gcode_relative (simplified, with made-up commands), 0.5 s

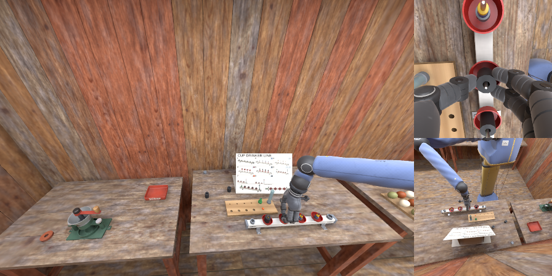R 501 -575 100, -1 2 -100, -96 28 2, 20, tips 0 -19 176, 15 23 178, -15 23 178. Base. Camera 142 -32 882, 85 -20 -50, -23 -97 -1

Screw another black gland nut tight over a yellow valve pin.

G91 G1 X-2.8 Y-2.6 Z-0.1 A0.0 B-0.3 C-51.5 S4.8
